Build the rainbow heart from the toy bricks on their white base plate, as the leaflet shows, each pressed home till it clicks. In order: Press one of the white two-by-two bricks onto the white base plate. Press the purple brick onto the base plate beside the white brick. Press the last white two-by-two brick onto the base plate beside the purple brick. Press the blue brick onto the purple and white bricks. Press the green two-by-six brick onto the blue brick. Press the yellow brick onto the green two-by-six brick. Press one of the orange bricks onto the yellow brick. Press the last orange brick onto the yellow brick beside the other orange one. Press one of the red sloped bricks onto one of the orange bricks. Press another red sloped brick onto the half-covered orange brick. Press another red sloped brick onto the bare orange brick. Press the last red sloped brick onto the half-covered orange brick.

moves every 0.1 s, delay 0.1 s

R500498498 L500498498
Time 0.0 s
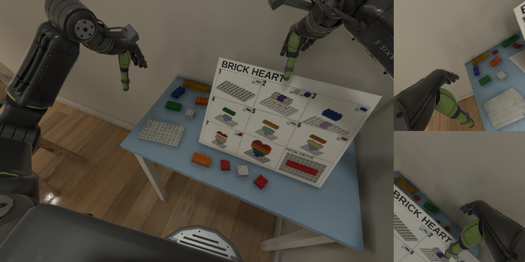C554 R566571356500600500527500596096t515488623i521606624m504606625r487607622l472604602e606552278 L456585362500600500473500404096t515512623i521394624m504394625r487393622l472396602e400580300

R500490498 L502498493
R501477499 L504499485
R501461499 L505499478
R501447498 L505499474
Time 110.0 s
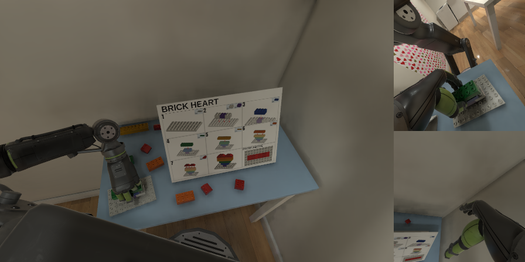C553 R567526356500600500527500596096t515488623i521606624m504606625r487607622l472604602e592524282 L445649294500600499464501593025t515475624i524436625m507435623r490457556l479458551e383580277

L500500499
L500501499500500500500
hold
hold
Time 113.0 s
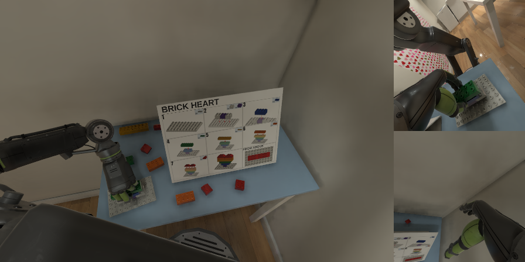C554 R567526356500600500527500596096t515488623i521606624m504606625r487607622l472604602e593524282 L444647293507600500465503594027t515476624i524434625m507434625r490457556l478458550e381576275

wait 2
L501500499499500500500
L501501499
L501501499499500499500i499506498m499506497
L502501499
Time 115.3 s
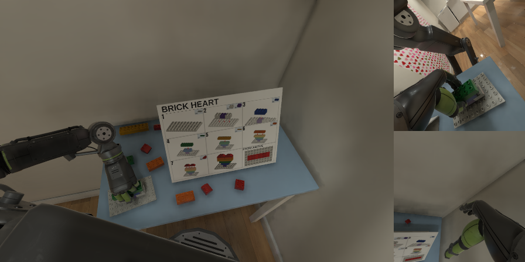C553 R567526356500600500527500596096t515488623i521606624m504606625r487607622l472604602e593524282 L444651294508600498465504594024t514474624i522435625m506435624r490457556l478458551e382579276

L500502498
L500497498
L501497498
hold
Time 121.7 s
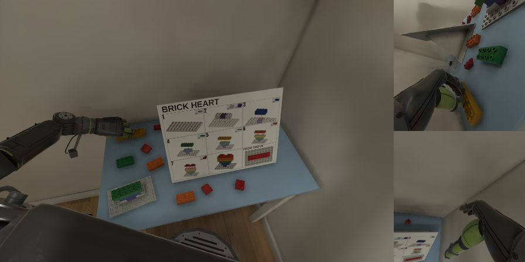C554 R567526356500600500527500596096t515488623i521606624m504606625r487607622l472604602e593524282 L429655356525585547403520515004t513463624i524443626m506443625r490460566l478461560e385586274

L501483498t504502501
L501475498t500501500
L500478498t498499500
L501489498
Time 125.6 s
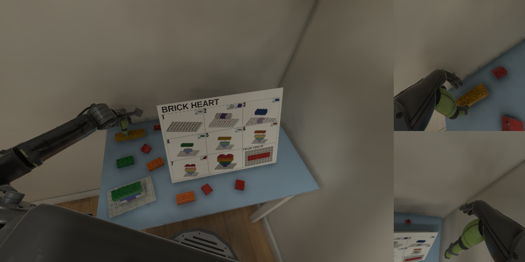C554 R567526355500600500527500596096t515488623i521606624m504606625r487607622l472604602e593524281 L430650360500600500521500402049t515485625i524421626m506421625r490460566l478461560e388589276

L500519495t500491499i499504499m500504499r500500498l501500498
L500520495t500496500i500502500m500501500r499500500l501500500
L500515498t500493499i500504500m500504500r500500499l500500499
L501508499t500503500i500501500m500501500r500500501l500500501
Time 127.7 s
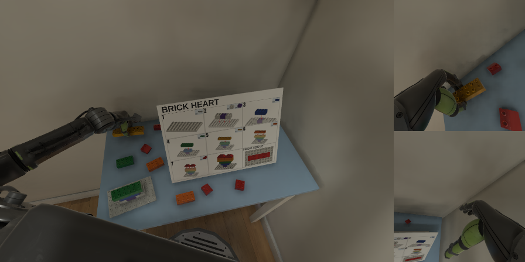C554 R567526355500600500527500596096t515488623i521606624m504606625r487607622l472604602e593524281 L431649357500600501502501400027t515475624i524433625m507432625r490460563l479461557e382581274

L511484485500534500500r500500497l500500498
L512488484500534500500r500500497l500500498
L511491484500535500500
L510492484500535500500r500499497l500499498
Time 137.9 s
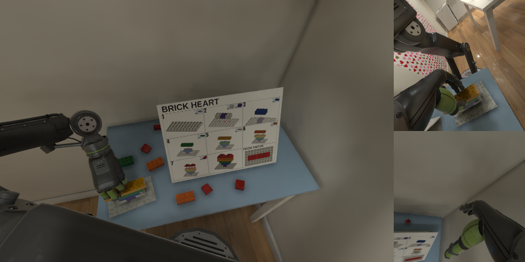C554 R567525356500600500527500596096t515488623i521606624m504606625r487607622l472604602e593524282 L438637292500600500463500593016t515469624i524439626m506438626r490460566l478461559e377564274

Lt500498500i500504499m500505499
Lt500497500
Lt500499499i499503499m500503499
Lt501494498i499504499m500504499r500500498l501499499
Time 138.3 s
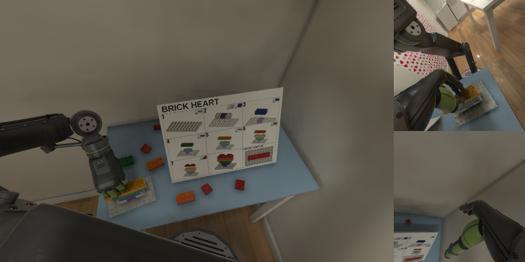C554 R567525356500600500527500596096t515488623i521606624m504606625r487607622l472604602e593524282 L438637292500600500463500593006t515465624i524443625m506443625r490460566l478461559e377564274

Lt500499500i500499500m501500500r500500501l501500500
Lt500495499i499500500m500501499r500500499l500500499
Lt500492498i499502500m500503499r500500497l500500498
Lt500501500i500499500m500500501r500500501l500500501
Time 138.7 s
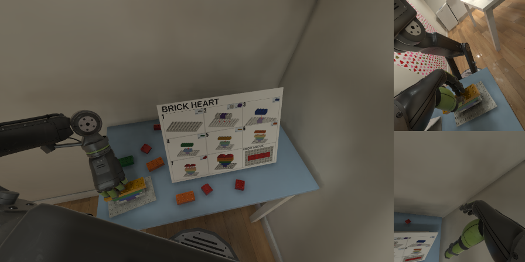C554 R567525356500600500527500596096t515488623i521606624m504606625r487607622l472604602e593524282 L438637292500600500463500593000t516459623i523445625m506446624r490460564l479461558e377564274

L501502499t500499500i500501500m500501500r499500500l501500500
L501505499t499505502i501498501m500497501r500500502l500500502
L500507499r500500501
L500510499t500503501m500497501
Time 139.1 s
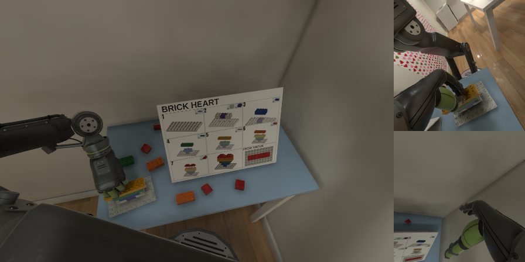C553 R567525356500600500527500596096t515488623i521606624m504606625r487607622l472604602e593524282 L438638292500600500463500593001t515462624i523446624m506445624r490460565l479461559e377565275

L499513500t500502501i501496502
L499516501i501495502
L499516501i502493503m500496502
L499500500500500500500t500501500i502491503m501495502
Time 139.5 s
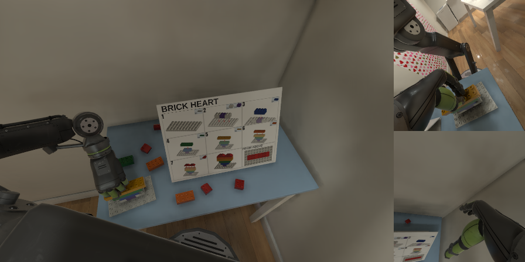C553 R567526356500600500527500596096t515488623i521606624m504606625r487607622l472604602e592524283 L438638292500600500463500593001t515463624i523448623m506446623r490460566l478461560e377566276

Li502490503m501494503
Li501493502m500497501
Lt500499500i500498501m500499501
hold
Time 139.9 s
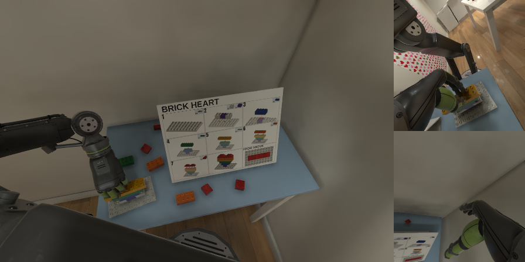C554 R566526356500600499527500596096t515488623i521606624m504606625r487607622l472604602e593524282 L438638292500600499463501593007t515464624i524442626m506442625r490460566l478461560e378565274

L501501499m500500501
L500500499
L500499499
L501499500
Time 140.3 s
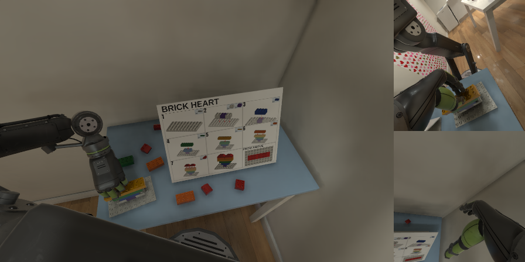C554 R567525356500600500527500596096t515488623i521606624m504606625r487607622l472604602e593524282 L438638292500600499463501593006t515463625i524442626m506443626r490460566l478461560e377565274

L507498502i500499500
L513497504
L518497506501500500500i500502499m500500499
L519498508
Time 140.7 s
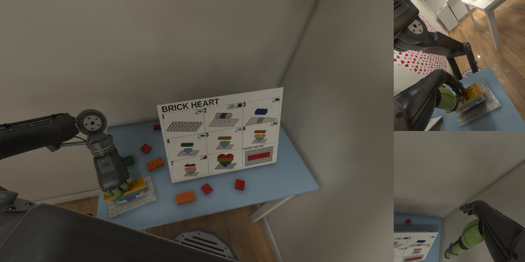C554 R567525356500600500527500596096t515488623i521606624m504606625r487607622l472604602e593524282 L443637294500600500464500593006t515463625i524442626m506442626r490460566l478461560e380570277

L518499507
L515500505
L509502502
L503504500
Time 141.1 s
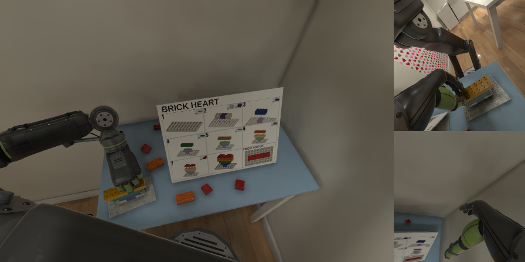C554 R567525356500600500527500596096t515488623i521606624m504606625r487607622l472604602e593524281 L449638296500600500463500593005t515463625i524443625m506443625r490460566l478461560e383577280

L501505499501500500500
L501507499
L500510500m500500501
L500512501i500498501
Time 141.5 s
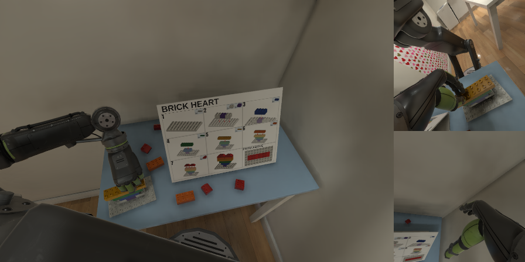C553 R567525356500600500527500596096t515488623i521606624m504606625r487607622l472604602e593524282 L449638296500600500464500593004t515463625i524445624m506444624r490460566l478461560e384578281

L500512502i500497502
Lt501500500
L500508502i500496502m500497501
L500504502i500495502
L500500501i500495502m500497501
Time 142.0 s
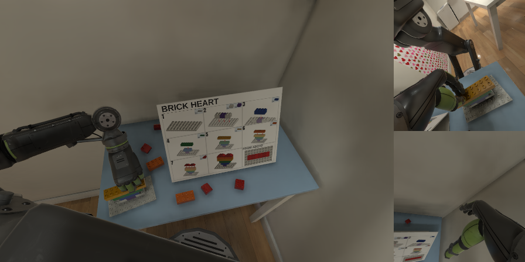C553 R567526356500600500527500596096t515488623i521606624m504606625r487607622l472604602e593524283 L449638297500600500464500593004t515463625i523445625m506444625r490460566l478461560e384578281

L500497500m500498501
L501494499i500497501m500501500
L501492498
L501494498i500502500
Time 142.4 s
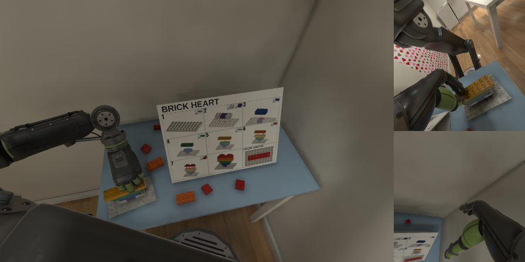C554 R566526356500600499527500596096t515488623i521606624m504606625r487607622l472604602e593524281 L449636296500600500463500593007t515463625i523441626m506442626r490460566l478461560e383576280

Li500502499
Li500502499
L500499499i500501499
hold
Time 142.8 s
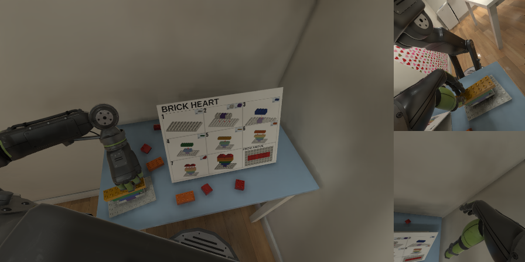C554 R567525356500600500527500596096t515488623i521606624m504606625r487607622l472604602e593524282 L449636296500600501463500593005t515463625i523443626m506443626r490460566l478461560e383576280

hold
hold
hold
L501484499500499499500t500510500i500489500m500489500
L501467500501498498500t500522500i500480500m500478500
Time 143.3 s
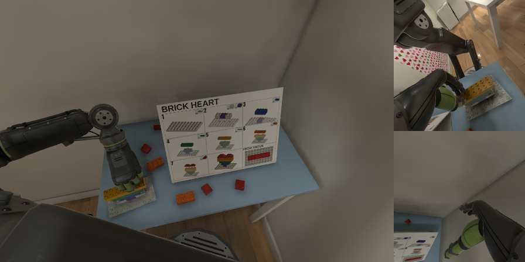C554 R567525356500600500527500596096t515488623i521606624m504606625r487607622l472604602e593524281 L449633296501600500463500593009t515465625i524441625m506441625r490460566l478461560e383575280

L503455505502498497500i500479500
L506456513502497495500i500487500
L511488525503496493500
L515526535503496493500
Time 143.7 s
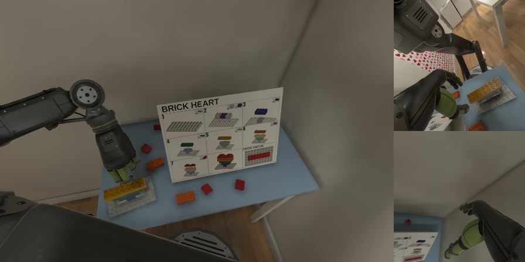C553 R567525356500600500527500596096t515488623i521606624m504606625r487607622l472604602e593524282 L452619303508600505459499591049t515485625i524421625m506421626r490460566l478461560e382571282

L516546537503496493500m500499500
L514548534503496494500
L512544529503496495500
L511539523503497496500
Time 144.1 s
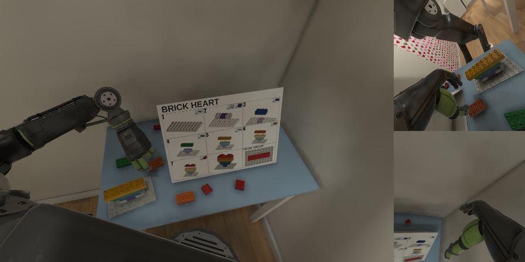C554 R566526355500600500527500596096t515488623i521606624m504606625r487607622l472604602e593524281 L459639318517598508453501588050t515486625i524421625m506420626r490460566l478461560e391585285

L508531516503498498500
L505522509
L502512504
hold
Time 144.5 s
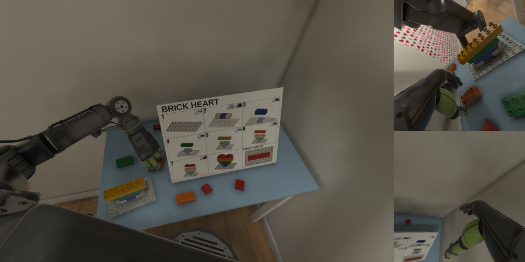C554 R567525355500600500527500596096t515488623i521606624m504606625r487607622l472604602e593524281 L461650324519598510452500587050t515486625i524421625m506420626r490460566l478461560e396591287

hold
L501499498
hold
R501499498
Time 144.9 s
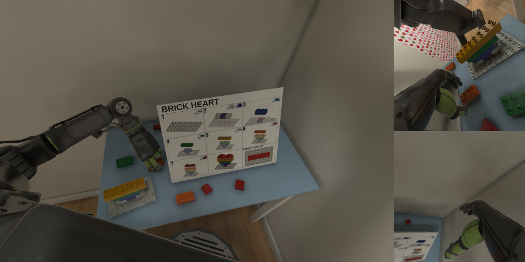C554 R566525355500600500527500596096t515488623i521606624m504606625r487607622l472604602e593524281 L461650324519598511452500587050t515486625i524421625m506420626r490460566l478461560e395591287

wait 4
L501508498500500499500t500497500i500501500m500501500
L502517497t500493499i500503500m500504499r500500499l501500499
L502519498t500498500i500501500m500501500r499500500l501500500
L501514499t500494499i500504499m500504499r500500499l500500499
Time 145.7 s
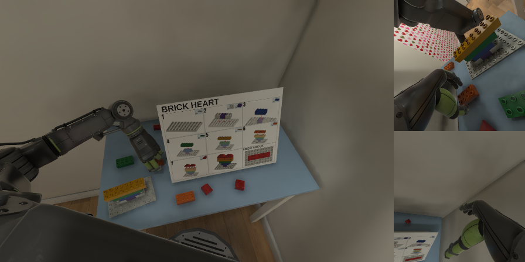C554 R566525355500600500527500596096t515488623i521606624m504606625r487607622l472604602e593524281 L462655323520597510452501588044t515481624i524422625m506423625r490460566l479461559e397594286

L501508499t500499500i500501500m500501500r500500501l500500501
Lt500494500i500503500m500503500r500500499l500500499
Lt499503501i500500501m500500501r500500501l500500501
hold
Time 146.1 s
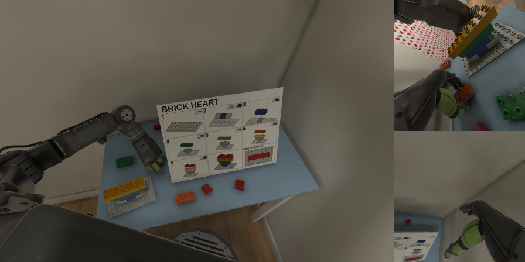C554 R566525355500600500527500596096t515488623i521606624m504606625r487607622l472604602e593524281 L462659323520597511452500588038t515478624i524425625m506425625r490460565l478461559e398595286

hold
hold
L500499499t500494500i500507500m500506500
L500500499
Lt500494499i500507499m500506499
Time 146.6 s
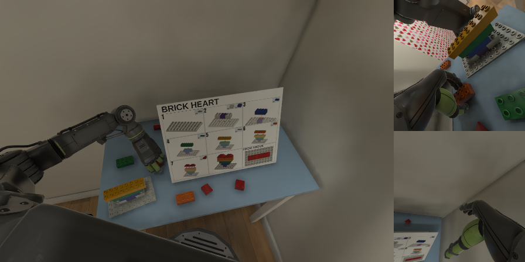C554 R566525355500600500527500596096t515488623i521606624m504606625r487607622l472604602e593524281 L462659323520597511452500587037t515479625i524428626m506427626r490460566l478461560e398595286

Lt500494499i500507499m500506499
Li500506500m500506500
Lt501500500i500501500m501500500
Lt501494499i499501499m500501499r500500499l501500499
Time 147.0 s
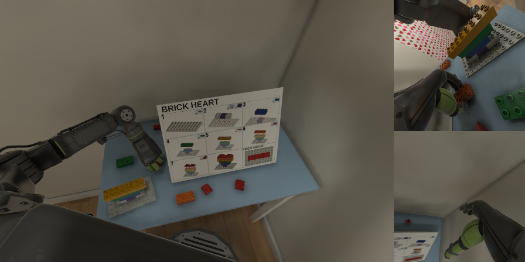C554 R566525355500600500527500596096t515488623i521606624m504606625r487607622l472604602e593524281 L462659323520597511452500587028t515476625i524433626m506433626r490460566l478461560e398595286

L500497499t501489497i499503498m500503498r500500497l501500497
L499486499t501486497i499505498m499505498e495492502
L495473500t501488497i500506499r500500497l501500497
L483462502t501488497i499507498m500506498r500500497l501499497
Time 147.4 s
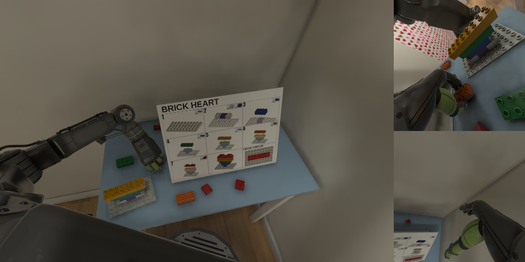C554 R566525355500600500527500596096t515488623i521606624m504606625r487607622l472604602e593523281 L461655323520597511452500587027t515474624i523432625m506432625r490460564l479461557e395591286

L472456501m500506498r500500497
L469456491500502500500r500500497l500500498
L474460477500504500500i500507499r500500497l500500498
L489471461500508500500
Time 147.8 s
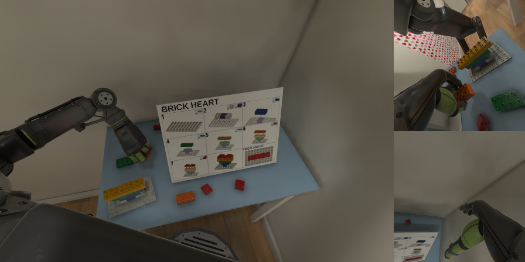C554 R566525355500600500527500596096t515488623i521606624m504606625r487607622l472604602e593523281 L449637321520597511453500588027t515474624i523433625m506432625r490460560l479460554e384577281

L503483451500511500500t500488497r500499497l500499498
L510492452500509500500
L511499459499505500500
L508506471r500499499l500499499
